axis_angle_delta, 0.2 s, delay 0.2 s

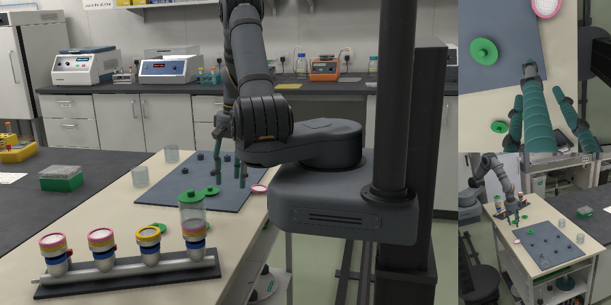R 360 -215 90, 9 1 -100, -85 -52 -8, 66. Base. Camera -51 910 564, 33 -89 -31, -94 -33 -6

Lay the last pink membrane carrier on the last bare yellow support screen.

position: -3.3 -9.0 -2.2; rotation: -0.01 -0.15 -0.99 5.3
base: 0.0 0.0 0.0
